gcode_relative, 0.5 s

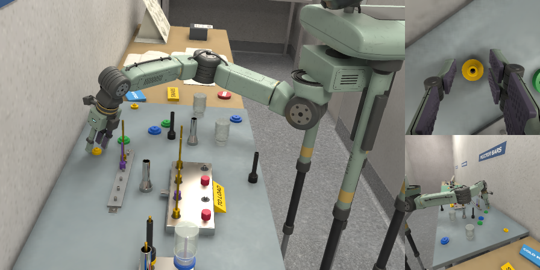R 871 -103 32, 24 -26 -94, -74 -67 0, 42. Base. Camera 883 1099 715, -25 -85 -47, -97 24 7

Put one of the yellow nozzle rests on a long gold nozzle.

G91 G1 X-0.3 Y0.4 Z-6.2 A0.0 B0.0 C0.0 S2.0
